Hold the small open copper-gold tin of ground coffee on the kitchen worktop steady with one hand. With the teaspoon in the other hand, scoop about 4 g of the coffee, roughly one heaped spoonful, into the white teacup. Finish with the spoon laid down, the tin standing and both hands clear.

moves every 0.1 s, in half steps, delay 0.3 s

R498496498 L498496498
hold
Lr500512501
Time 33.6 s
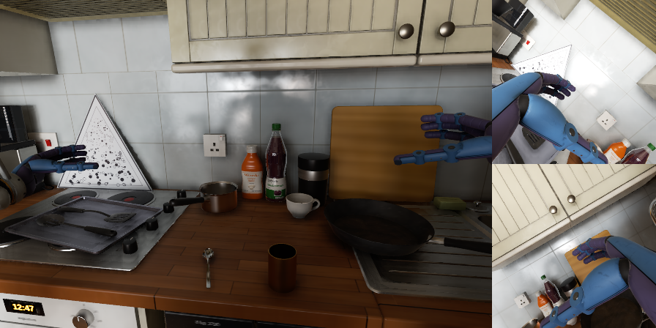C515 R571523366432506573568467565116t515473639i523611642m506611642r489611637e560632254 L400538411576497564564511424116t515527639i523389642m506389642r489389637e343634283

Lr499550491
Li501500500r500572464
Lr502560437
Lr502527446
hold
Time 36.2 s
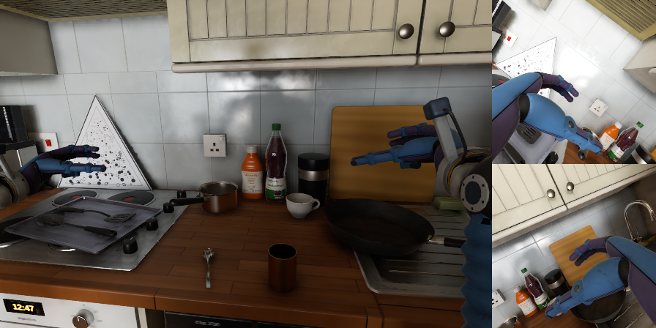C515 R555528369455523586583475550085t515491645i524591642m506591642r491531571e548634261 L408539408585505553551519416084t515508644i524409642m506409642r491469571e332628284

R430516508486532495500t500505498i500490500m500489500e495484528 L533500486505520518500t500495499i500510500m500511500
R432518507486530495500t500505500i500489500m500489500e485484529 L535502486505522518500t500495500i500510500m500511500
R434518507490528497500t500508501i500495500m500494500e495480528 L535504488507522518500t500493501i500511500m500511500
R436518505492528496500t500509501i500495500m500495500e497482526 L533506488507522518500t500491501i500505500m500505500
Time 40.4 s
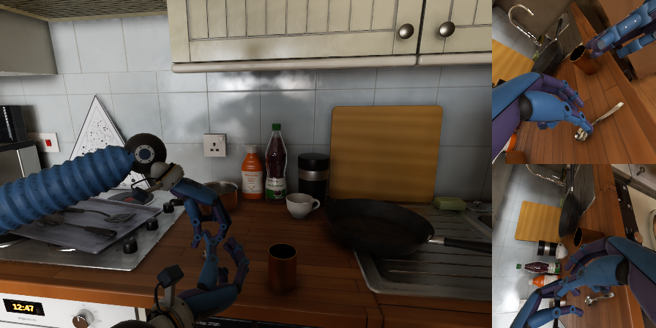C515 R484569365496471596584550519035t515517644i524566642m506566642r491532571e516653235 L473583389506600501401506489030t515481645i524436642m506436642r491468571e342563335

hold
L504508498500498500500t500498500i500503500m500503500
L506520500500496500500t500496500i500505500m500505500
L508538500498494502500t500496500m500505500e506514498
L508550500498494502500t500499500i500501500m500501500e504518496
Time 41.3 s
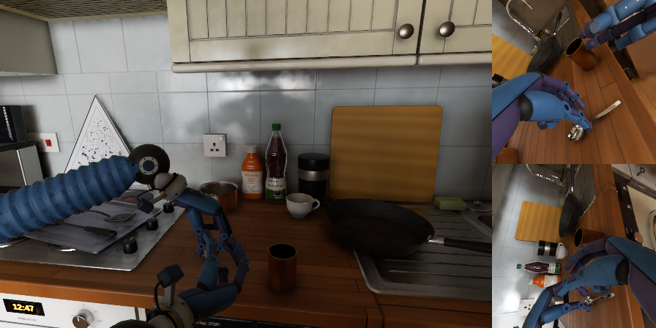C515 R484569364496471596584550519035t515517644i524566642m506566642r491532571e516653235 L474590390505600500401505485021t515477645i524441642m506441642r491468571e342565335

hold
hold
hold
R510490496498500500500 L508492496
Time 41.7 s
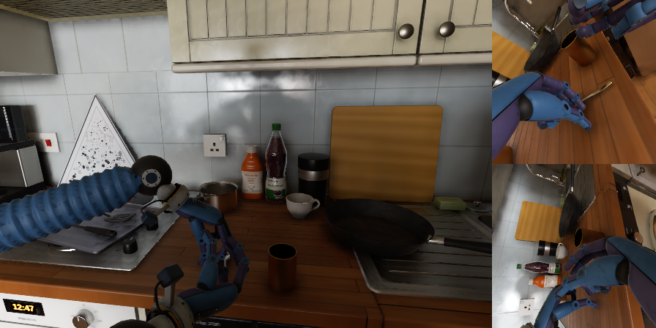C515 R484569364496471596584550519035t515517644i524566642m506566642r491532571e516653235 L474595390505600501402505483018t515475645i524442642m506443642r492468570e342567334

R522482491494500500500 L518488493
R539470486490500501500e515492515 L536486492
R553462481486500501500e521490523 L550488490
R561456479484500501500e521488529 L557494487500498500500
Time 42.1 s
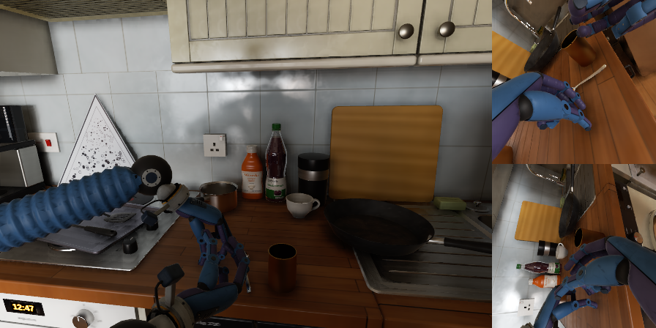C515 R484569364496471596584550518035t515517644i524566642m506566642r491532571e516653236 L474595390505600501402505483018t515475645i524441643m506442642r491469571e343567334

R559458481484500501500e520486531 L555502487
R543466486488500501500e515488527 L540504490
R527476489492500500500e511490519 L524502493
R514486493 L510502498
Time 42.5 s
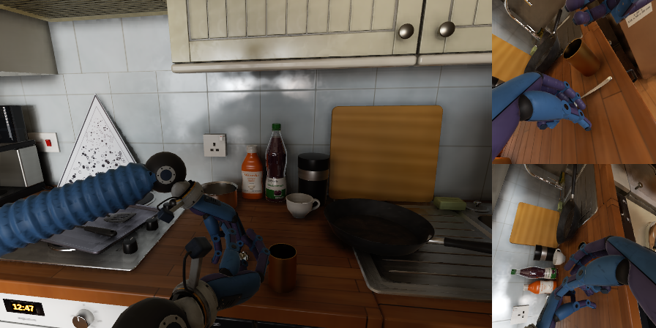C515 R494562361496481598584552514035t515517644i524566642m506566642r491532571e520651240 L484593388505600501402505483018t515475645i524441643m506442642r491469571e350566337

L502498498
hold
hold
L506496498500502500500i500502500m500501500
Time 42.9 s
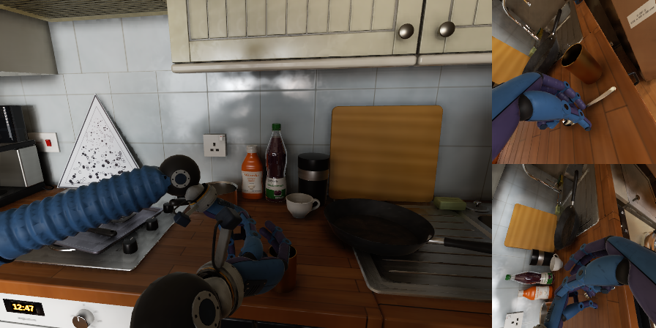C515 R501558359496487599584553510035t515517644i524566642m506566642r491532571e522649244 L490594388505600501402505482018t515475645i524441643m506442642r491469571e355567338

L514496495500504500500t500499500i499502499m500501499
L522496495500506500500t500493500i499504499m500504499r500500498
L524496495500508500500t500501500i500501500m501500500r500501500
L522500495500508500500t500497500i500502500m500502500r500500499
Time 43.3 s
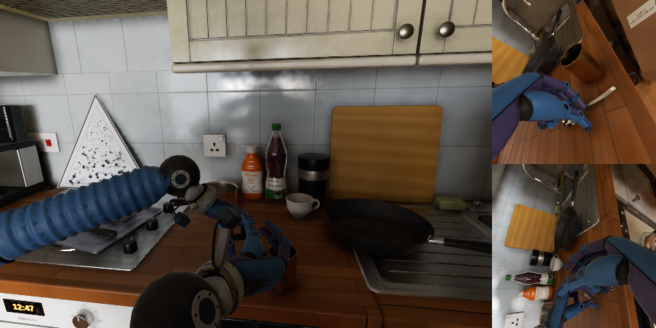C515 R501558360496487599584553510035t515517644i524566642m506566642r491532571e522649244 L490594387505600501402505483018t515475645i524442643m506442642r491469571e355567338

L516506495500508500500t500503499i500498500m500499500r500500501
L508514496m500499500
L502518498t500502500
L500514498t500501500
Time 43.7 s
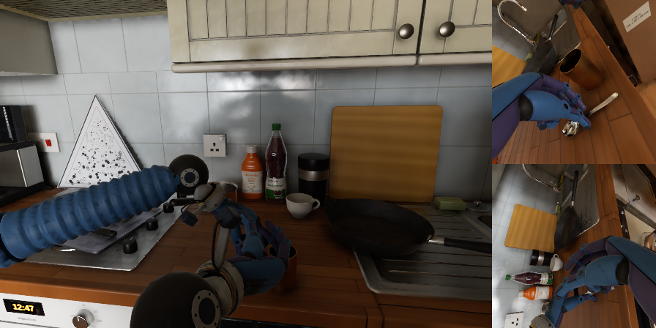C515 R501558360496487599584553510035t515517644i524566642m506566642r491532571e522649244 L494594387505600500401505487013t515473645i524445642m507444642r491469570e360567338

L500508498
hold
hold
hold
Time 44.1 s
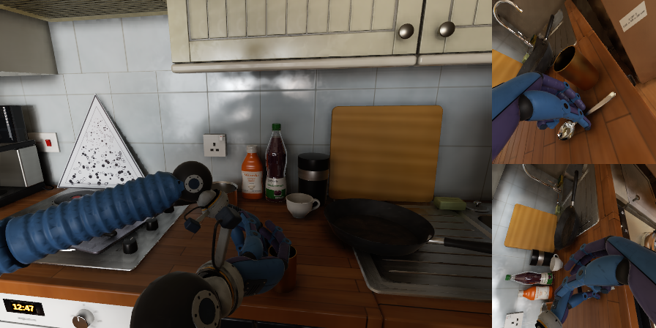C515 R501558360496487599584553510035t515517644i524566642m506566642r491532571e522649244 L496598387505600500401505490016t515474644i523443642m507443642r491469570e361569338

L498500498
L496498498t500498500i500501500m500501500
Lt500495499i500504500m500504500
hold
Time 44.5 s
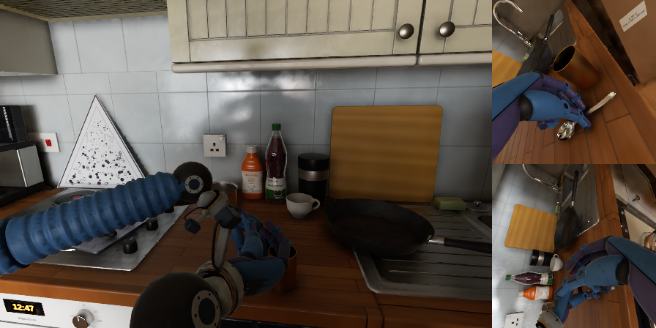C515 R501558360496487599584553510035t515517644i524566642m506566642r491532571e522649244 L496598387505600500401505490016t515474644i523443642m507443642r491469570e361569338

Lt500495499i500504500m500504500
Lt500495499i500504500m500504500
Lt499500500i500499500m500505500
Lt500497500i500501499m500501499
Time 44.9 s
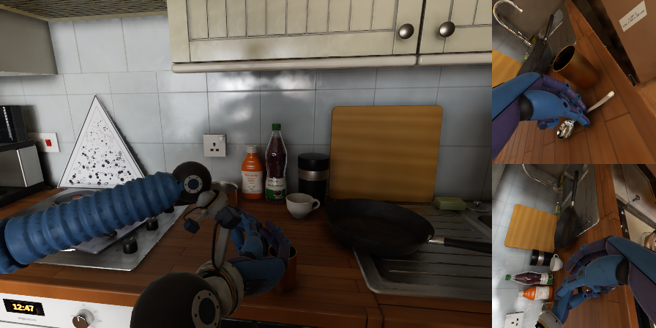C515 R501558360496487599584553510035t515517644i524566642m506566642r491532571e522649244 L496598387505600500401505490008t515469644i523446642m507446642r491469570e361569338

Lt501493500i499503498m499502498r500499497
Lt501489499i499505498m499503497r500500496
Li499504499r500500496
Lr500499496
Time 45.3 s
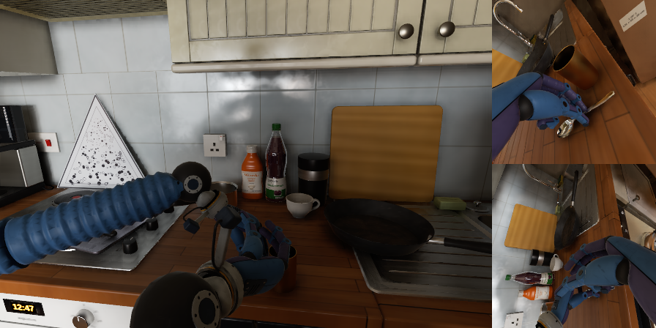C515 R501558360496487599584553510035t515517644i524566642m506566642r491532571e522649244 L496598387505600500401505490005t515467644i524446642m507448643r491469570e361569338

Lm500504498r500499496
Li499505498r500499497
Lr500499497
hold
